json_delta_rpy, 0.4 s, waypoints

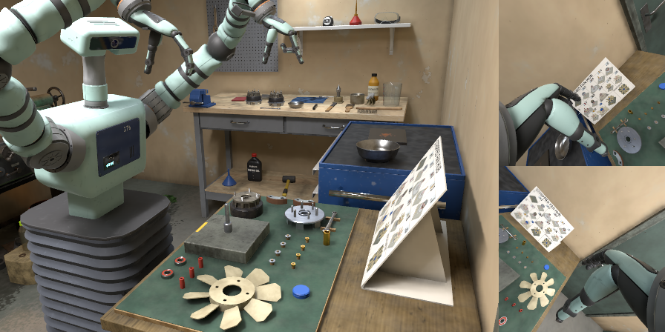R 422 -200 508, 0 0 -100, 100 0 0, 81, tips 13 -10 103, 18 89 104, 3 90 105. L 555 130 496, 0 0 -100, -100 0 0, 60, tips 13 11 103, 13 -88 104, 5 -37 63. Base. Camera 885 -912 583, -37 87 -32, 93 37 -4

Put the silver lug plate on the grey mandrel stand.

{"right": {"position": {"x": 0.2, "y": 0.1, "z": 0.0}, "grip": 0.93, "index": {"index_x": -3.0, "index_y": 0.0, "index_z": 0.0}, "middle": {"middle_x": 0.0, "middle_y": -33.0, "middle_z": -8.0}}, "left": {"position": {"x": 0.2, "y": 0.0, "z": -0.1}, "thumb": {"thumb_x": -0.1, "thumb_y": -0.2, "thumb_z": 0.1}, "index": {"index_x": -0.2, "index_y": -1.4, "index_z": -0.1}, "middle": {"middle_x": 0.1, "middle_y": 0.0, "middle_z": -0.3}}, "base": {"forward": 0.1, "left": 0.0, "turn_left": 0.0}}
